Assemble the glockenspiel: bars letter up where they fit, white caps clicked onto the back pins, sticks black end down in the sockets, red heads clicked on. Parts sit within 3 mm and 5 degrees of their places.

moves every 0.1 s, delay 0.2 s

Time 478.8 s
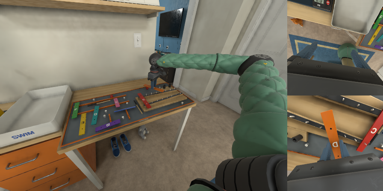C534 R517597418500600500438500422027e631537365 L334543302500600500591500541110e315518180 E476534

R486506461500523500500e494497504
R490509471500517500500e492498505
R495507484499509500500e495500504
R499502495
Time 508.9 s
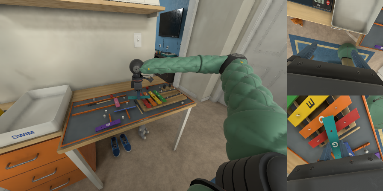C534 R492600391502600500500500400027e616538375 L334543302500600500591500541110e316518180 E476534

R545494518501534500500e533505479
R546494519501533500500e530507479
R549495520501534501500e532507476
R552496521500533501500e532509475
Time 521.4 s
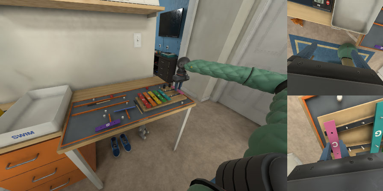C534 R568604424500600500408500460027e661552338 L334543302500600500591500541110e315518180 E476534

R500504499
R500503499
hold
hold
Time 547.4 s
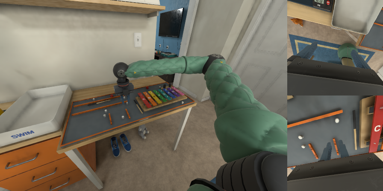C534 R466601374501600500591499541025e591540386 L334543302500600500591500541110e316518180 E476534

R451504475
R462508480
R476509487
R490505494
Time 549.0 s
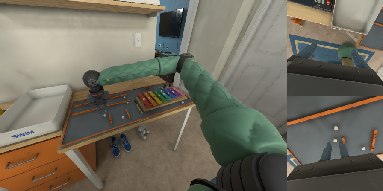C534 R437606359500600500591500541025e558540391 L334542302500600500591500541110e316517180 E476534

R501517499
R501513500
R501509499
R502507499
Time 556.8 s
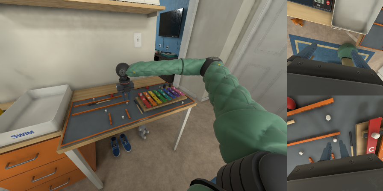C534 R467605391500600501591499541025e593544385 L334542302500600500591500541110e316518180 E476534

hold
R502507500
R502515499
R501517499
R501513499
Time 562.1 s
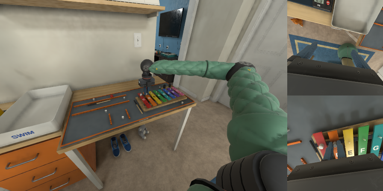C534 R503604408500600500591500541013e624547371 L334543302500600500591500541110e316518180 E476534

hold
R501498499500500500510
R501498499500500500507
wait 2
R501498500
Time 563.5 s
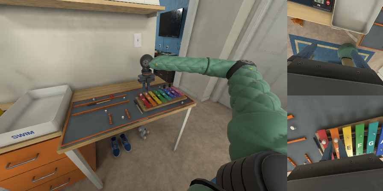C534 R501596407500600500591500541020e623544372 L334543302500600500591500541110e315518180 E476534

R447505470e451497523
R446506469e449498522
R448507469e446499520
R446507469e442501519
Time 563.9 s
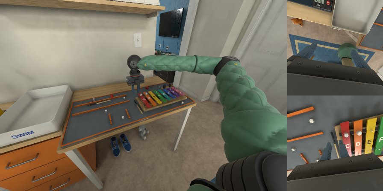C534 R481596396500600500591500541026e607541380 L334543302500600500591500541110e316518180 E476534

R446507469e442501517
R447506470e443502514
R449506470e441501511
R451508472e442502508
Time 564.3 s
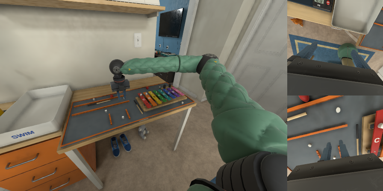C534 R458600383500600500591500541026e585540387 L334543302500600500591500541110e316518180 E476534

R462510478e455507506
R474512485e467510504
R488507492
hold
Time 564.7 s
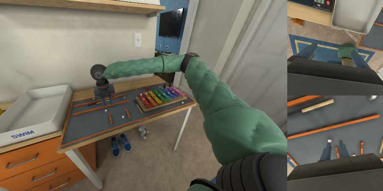C534 R439603372500600500591500541026e563540391 L334543302500600500591500541110e316518180 E476534

R501498499
hold
R501500499
R501507499
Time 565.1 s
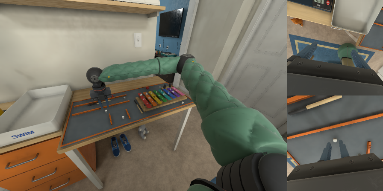C534 R435606370500600500591500541026e560541391 L335543302500600500591500541110e316518180 E476534

R501515499
R501516500
R501513500
R501509499
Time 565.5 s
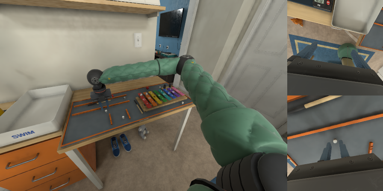C534 R435609370500600500591500541026e559543391 L334543302500600500591500541110e316518180 E476534

R501507499
hold
hold
R502499500500500500474
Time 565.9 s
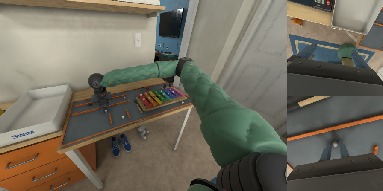C534 R435614370500600500591500541026e559546392 L334543302500600500591500541110e316518180 E476534

hold
R501499499
hold
hold
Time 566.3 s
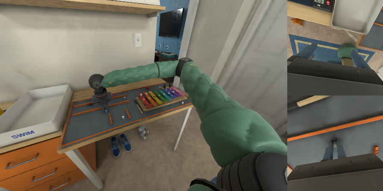C534 R435615370500600500591500541012e559546392 L334543302500600500591500541110e316518180 E476534

hold
R501494500
R501490500
R501484500
R503481500
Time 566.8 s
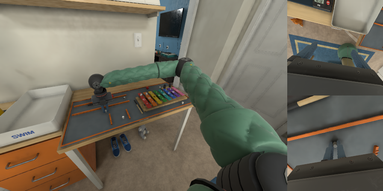C534 R435614370500600500591500541013e559546392 L334543302500600500591500541110e316518180 E476534

R513478506e509489498
R526480512
R541483520
R551488526
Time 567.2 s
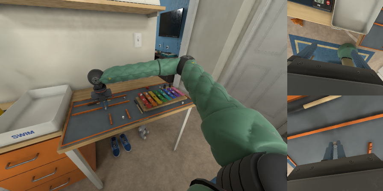C534 R437607371500600500591500541013e562542391 L335543302500600500591500541110e316518180 E476534

R556491529e552503491
R555491528e552500488
R556491529e551501486
R556492528e547505485
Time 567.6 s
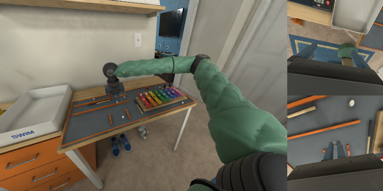C534 R456602381500600500591501541013e582541388 L334543302500600500591500541110e316518180 E476534

R555491528e547503483
R557492529
R557492529
R555492528
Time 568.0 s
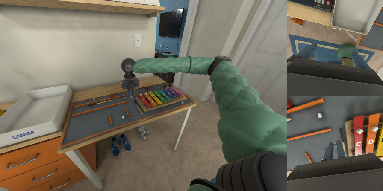C534 R479599393500600500591500541013e605542381 L334543302500600500591500541110e316518180 E476534

R554495528e536505480
R551499526e531504481
R540507520
R526513513
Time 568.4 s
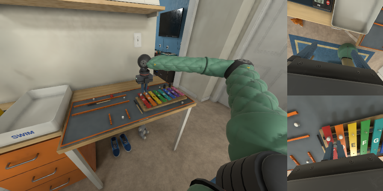C534 R501596405500600500591501541013e623544371 L334543302500600500591500541110e315518180 E476534

R513510506
R504504502
hold
hold
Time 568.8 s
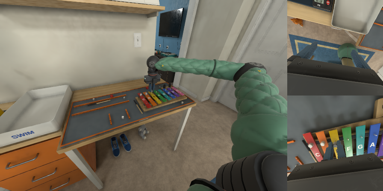C534 R513600412500600500591500541013e631546366 L334543302500600500591500541110e315518180 E476534

hold
hold
R500498499
hold
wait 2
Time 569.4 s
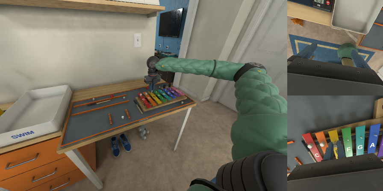C534 R513600412500600500591500541013e631546366 L334543302500600500591500541110e315518180 E476534

R500500499
R500501499
R501503499
R501503500
R501504500
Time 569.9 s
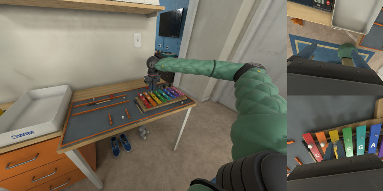C534 R513601412500600500591500541013e631547367 L334543302500600500591500541110e315518180 E476534

R501504499
R501505499
R501505499
R500505499
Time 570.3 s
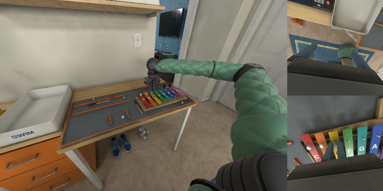C534 R513603412500600500591500541013e631547367 L334543302500600500591500541110e315518180 E476534

R500505499
R501505499
R501505499
R500503499
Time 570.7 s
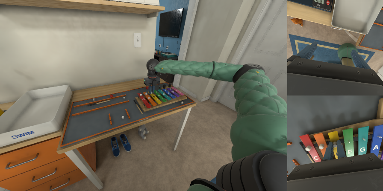C534 R513604412500600500591500541013e631548367 L334543302500600500591500541110e315518180 E476534

R500501499
R500499499
R500497499
hold
hold
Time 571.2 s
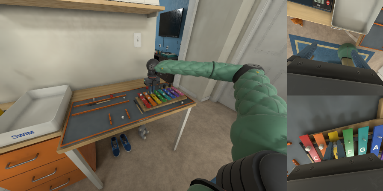C534 R513604412500600500591500541013e631548367 L334543302500600500591500541110e315518180 E476534

hold
R501498499
hold
hold
hold
R501499499
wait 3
R501499499500500500510
R501499499500500500507
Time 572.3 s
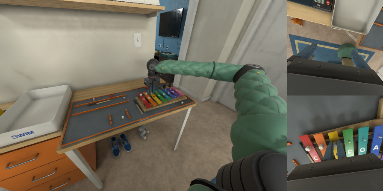C534 R513604412500600500591500541013e632548367 L334543302500600500591500541110e315518180 E476534

hold
hold
R501497500
R500493500
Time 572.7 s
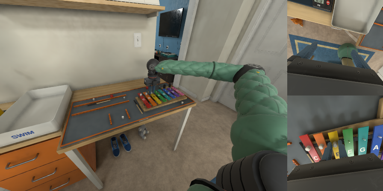C534 R513604412500600500591500541020e632548367 L334543302500600500591500541110e315518180 E476534

R500487499
R500481499
R497478499
R482482498
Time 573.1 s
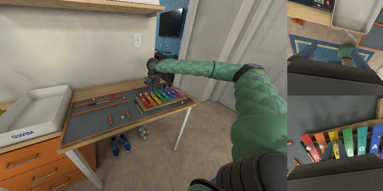C534 R513602412500600500591500541020e631548367 L334543302500600500591500541110e315518180 E476534

R465488497
R448499497e454494528
R440506496500500500506e446495530
R437509496e442497529
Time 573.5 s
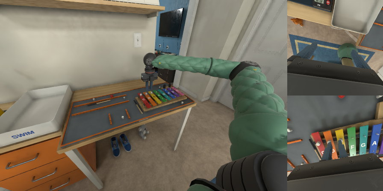C534 R505595411500600500591500541020e625545371 L334542302500600500591500541110e315518180 E476534

R438510495e442500526
R439510496e440503524
R443511496e443503520
R455514497e453506515
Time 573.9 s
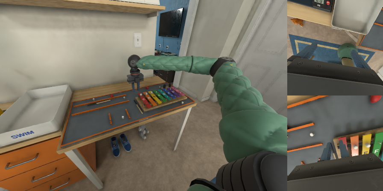C534 R480599410500600500591500541026e603543382 L334543302500600500591500541110e316518180 E476534

R471515498
R486508498
hold
hold
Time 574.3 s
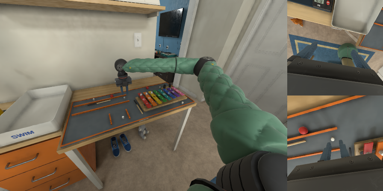C534 R460605408500600500591500541026e585544388 L334543301500600500591500541110e316518180 E476534

hold
R501508500
R501516500
R501518500
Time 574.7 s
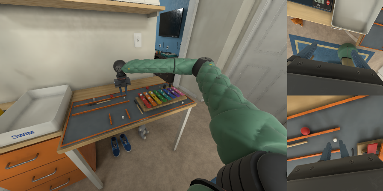C534 R459606408500600500591500541026e584545388 L334543301500600500591500541110e316518180 E476534

R501512500
R501509499
R501506499
R501503499
